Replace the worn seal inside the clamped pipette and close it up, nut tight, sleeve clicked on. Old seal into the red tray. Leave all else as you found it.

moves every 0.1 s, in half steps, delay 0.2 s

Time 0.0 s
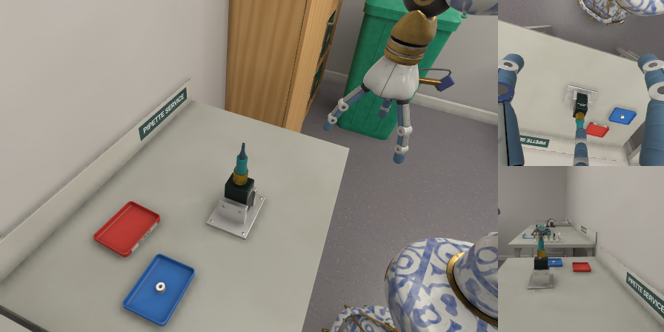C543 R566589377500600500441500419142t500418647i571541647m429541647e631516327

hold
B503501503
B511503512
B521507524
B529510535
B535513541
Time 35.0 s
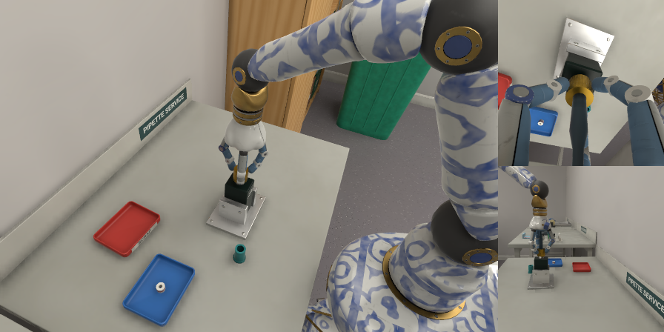C543 R506629384500600499580499441033t500475647i521512647m479512647e560526338

R499496502502516501500t500502499i498499499m501499499
Rt500509497i489494495m508495496
R501500503500500500500t500513496i483491492m514492493
Rt500513495i483490491m516491491
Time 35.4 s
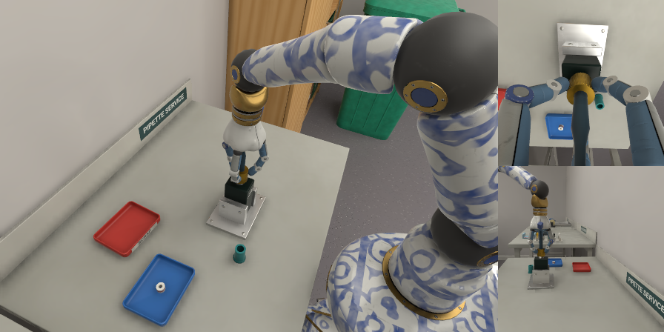C543 R506629384500600500565500424031t500475646i520512647m481511647e551531325

R499498502500472500500t500513495i482489490m518490491e492506492
R500498500500428500500
R500498500500400500500t500513494i481488489m519490490
R500498500500392500500t500515493i479487488m520489489
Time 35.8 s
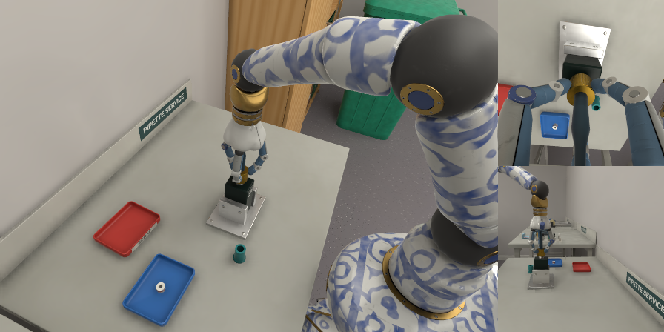C543 R506629384500600500571500430028t500478646i518511647m481510646e550531325

R500498500502392501500t500516492i478487487m521488487
R500498500501392503500t500516493
R500498500499392502500
R500498500500390500500
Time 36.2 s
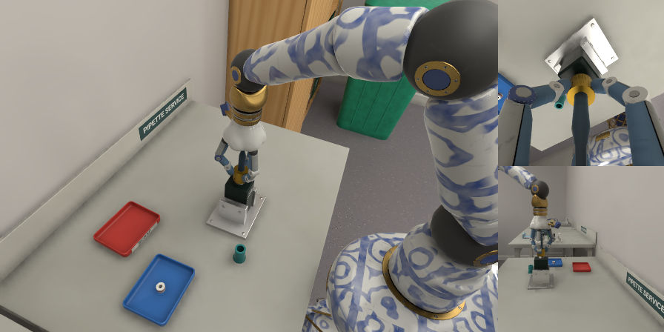C543 R506629384500600500599500511027t500478646i518511647m482510646e554529329

R500498500500392500500
R498498499500392500500
R498498499500392500500
R500498500499392502500
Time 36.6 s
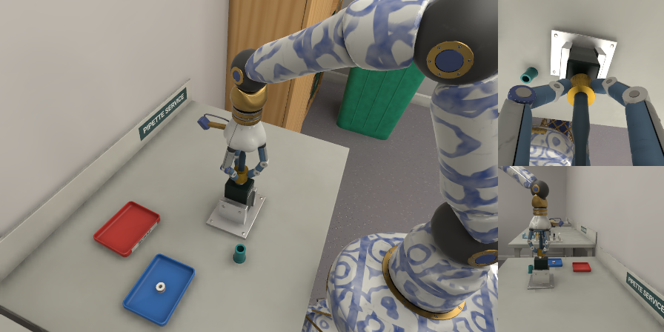C543 R506629384500600500567500574027t500478646i518511647m482510646e557527334

R500498500499392502500
R498498499502392501500i479486487m522489488
R498498499502392501500
R500498500500392500500
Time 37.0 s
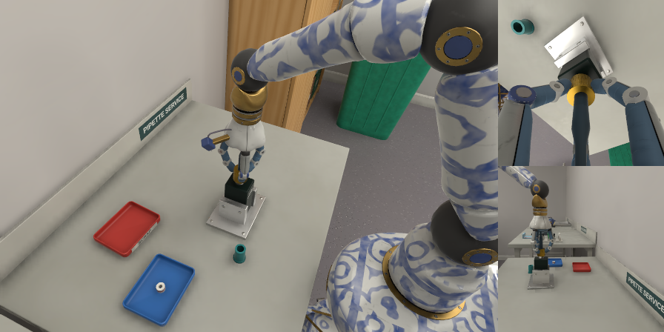C543 R506629384500600500481500598027t500478646i518512647m482510646e560526338

R500498500500392500500
R499498497500392500500
R501498498500392500500
R500498500500392500500
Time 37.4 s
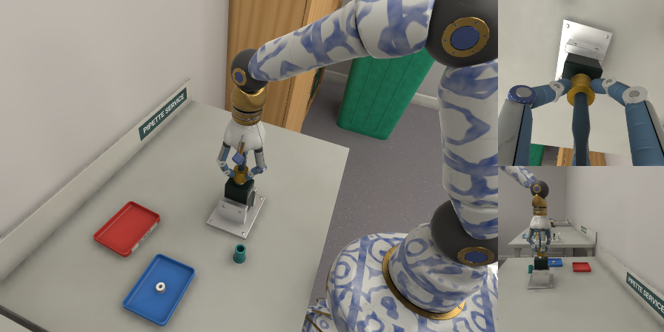C543 R505629384500600500415500553027t500478646i518511647m482511646e563525342

R501498498500392500500
R501498498500392500500
R501498498500392500500
R500498500500392500500
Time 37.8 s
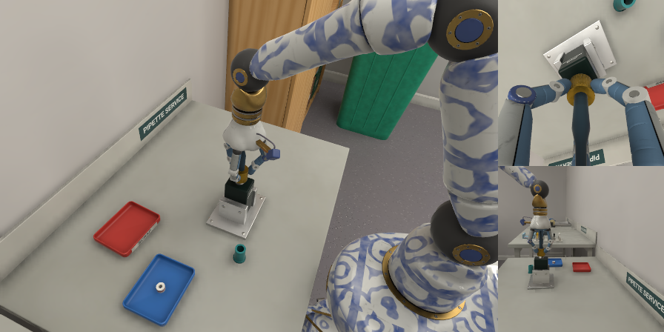C543 R505629384500600500403500474027t500478646i518511647m482511646e565525345

R500498500500392500500
R501498498500392500500
R500498500500390500500
R500498500500392500500
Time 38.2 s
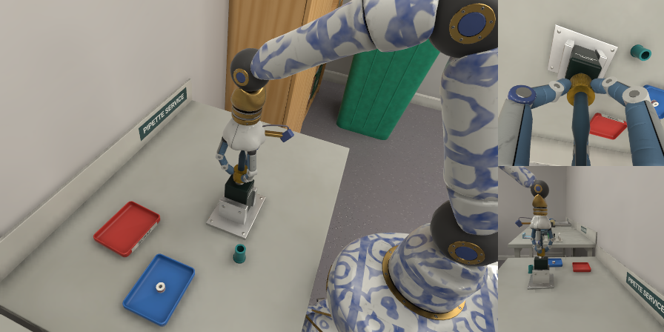C543 R505629384500600500453500412027t500478646i518511647m482511646e567525348

R500498500500392500500
R500496500500392500500
R500496500500392500500
R500496500502392501500
